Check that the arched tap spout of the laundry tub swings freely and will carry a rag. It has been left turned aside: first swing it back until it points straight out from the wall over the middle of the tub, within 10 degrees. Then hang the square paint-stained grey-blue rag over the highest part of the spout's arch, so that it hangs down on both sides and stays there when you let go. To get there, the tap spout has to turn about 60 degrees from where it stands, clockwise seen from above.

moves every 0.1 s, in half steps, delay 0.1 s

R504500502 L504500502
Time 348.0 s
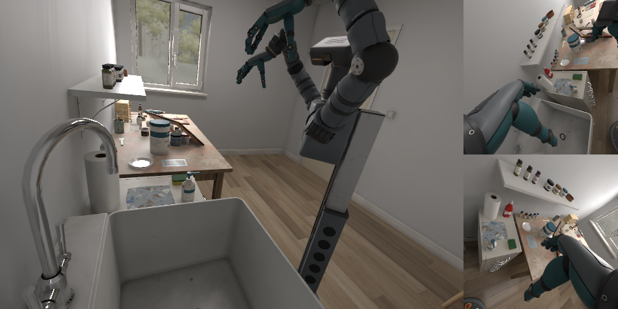C522 R521508489500600500408500539096t515488623i521606624m504606625r487607622l472604602e578484534 L523483413500600500592500461096t515512623i521394624m504394625r487393622l472396602e571485368

R504504502 L504504502
R504518502e498520499 L504518502e498518499
R504536502e498536499 L504534502e500536500
R504546502e499544502 L504544502e499544497
R504546502e498544504 L504546502e498544495
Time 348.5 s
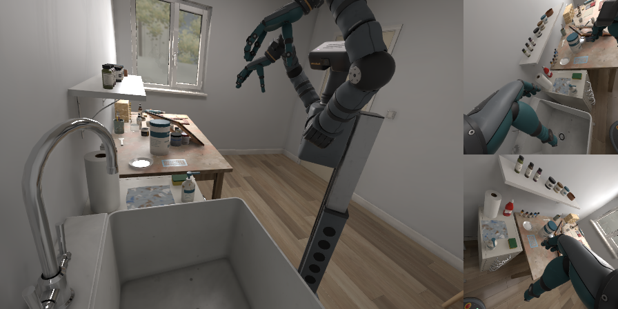C522 R521514489500600500408500539096t515488623i521606624m504606625r487607622l472604602e578488534 L523489413500600500592500461096t515512623i521394624m504394625r487393622l472396602e571489368

R504542502e497542501 L504542502e499542497
R504536502e499540497 L504538502e499538502
R504526502e501536494 L504526502e498532508
R504512500e501522494 L504512502e498518508
hold
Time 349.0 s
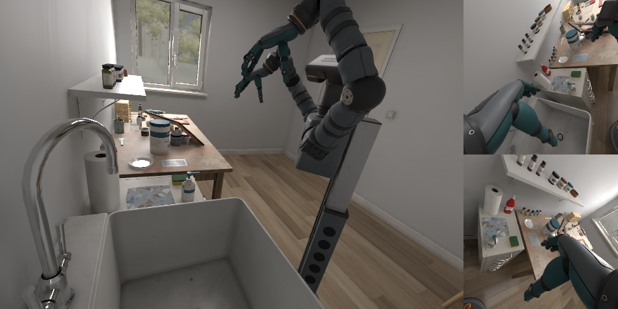C522 R521524489500600500408500539096t515488623i521606624m504606625r487607622l472604602e578499534 L523499413500600500592500461096t515512623i521394624m504394625r487393622l472396602e571500368

R504500502
hold
hold
L487508494495498502500t500498501i500502501m500503500r500503500l500502501
L466516488487498505500t500492501i500508501m500508500r500509500l500506503
L447524482480496504500t500489501i500511501m500512500r500512500l500508504
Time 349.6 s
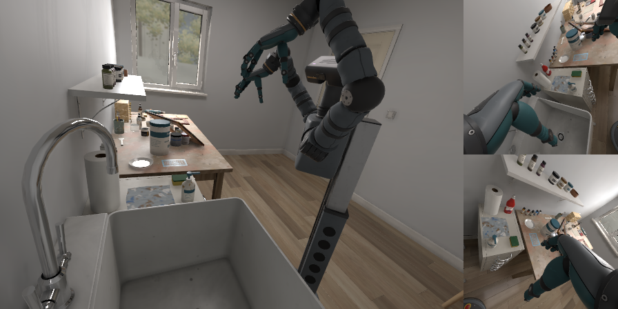C522 R521524489500600500408500539096t515488623i521606624m504606625r487607622l472604602e578500534 L521500412499600497593500462096t515511623i521396625m504395625r487395622l472397603e570501369

L433530478475494506500t500488500i500513500m500512500r500512500
L426534474472494507500t500488500i500511500m500512500r500512500l501505502
L422536473472494509500t500488500i500511500m500512500r500512500l501507503
L419536471472492509500t500497500i500501500m500501500r500506500l500509503
L419536471472492509500t500488500i500506500m500502500r500505500l500510502
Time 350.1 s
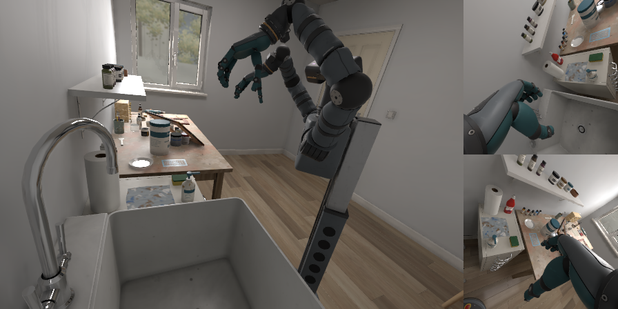C522 R521524489500600500408500539096t515488623i521606624m504606625r487607622l472604602e578500534 L502508405495597475594497467065t515494624i521413626m504413625r488413622l473406607e565500371

L418538473472494509500t500498500i500502500m500502500r500502500l500503501
L418538473469494510500t500496500i500504500m500505500r500503500l500504500
L419536471469494510500i500503500m500505500r500502500
L419538471472494509500t500490499i500505499m500502499
L419538471472492509500t501476496i500512499m500505499e449506525
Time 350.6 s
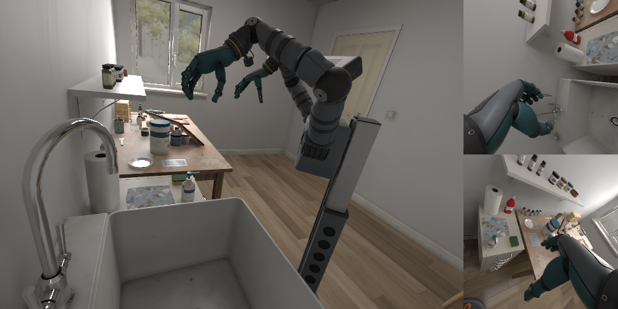C522 R521524489500600500408500539096t515488623i521606624m504606625r487607622l472604602e578500534 L478518396491585449597495475054t515487624i521418626m504417625r488418622l473417610e555499376

L417538470471492511500t500501500i500499500m500501500e442514526
L416538472472494509500i500497501e443518529
L418538473472494509500e439524531
L419538471471494511500i500498500e435534531
L419538471473494512500e435538536
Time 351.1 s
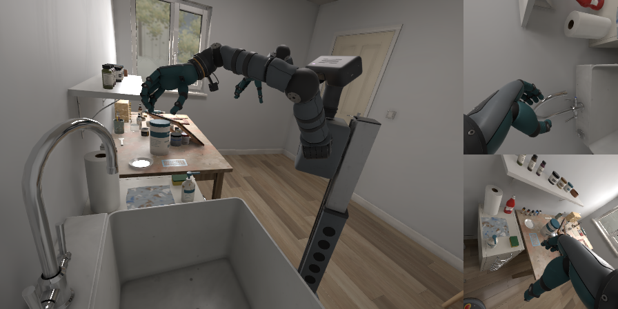C522 R521524489500600500408500539096t515488623i521606624m504606625r487607622l472604602e578499534 L454529386490567427598496482049t515485624i521420626m504420625r488419622l472417610e540502384

L428532475476494509500e442536539
L441526479479496508500e448538536
L458520485484498506500e461534528
L474512490489498504500
L489504495
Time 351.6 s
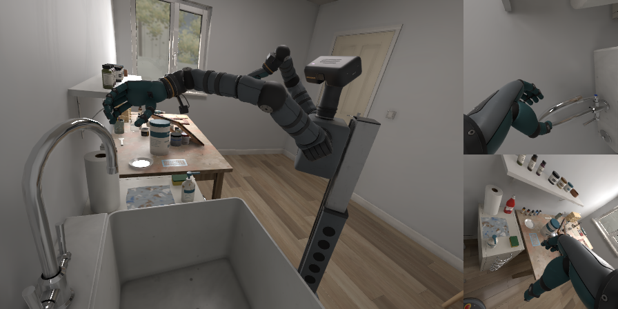C522 R521524489500600500408500539096t515488623i521606624m504606625r487607622l472604602e578500534 L435537379490549413599499488051t515486624i521420625m504420625r488419622l472417610e526512392

hold
hold
hold
hold
L506498501
L508498502
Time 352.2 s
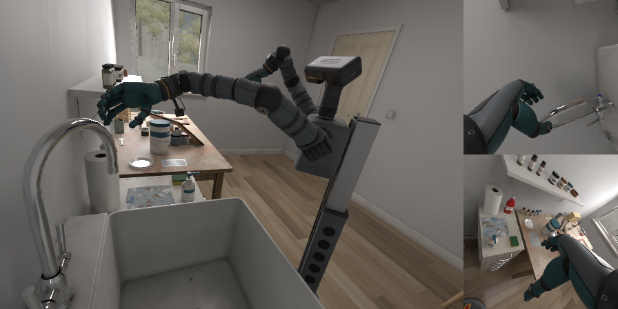C522 R521524489500600500408500539096t515488623i521606624m504606625r487607622l472604602e578500534 L433538378490547412599500488051t515486624i521420625m504420625r488419622l472417610e525513394

hold
hold
hold
L503504488t500495500i500505500m500505500r500505500l500504500
L503512475t500489500i500511500m500510500r500511500l500509500
L504516469t500488500i500512500m500512500r500512500l500510500
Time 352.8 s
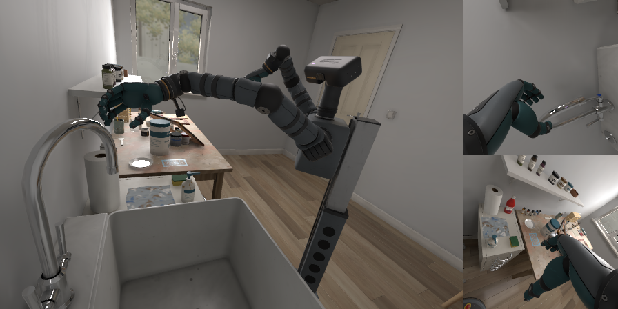C522 R521524489500600500408500539096t515488623i521606624m504606625r487607622l472604602e578500534 L434538377490547412599500488050t515486624i521420625m504420625r488420622l472418610e525513393

L504514469499502502500t500489500i500512500m500512500r500512500l500510500
L503514470t500492500i500506500m500505500r500505500l500509500
L503514470t500497500i500505500m500505500r500505500l500505500
L503512475500502500500i500501500m500501500l500503500
L506510478t500497499i500504499m500502500r500507500l500506500
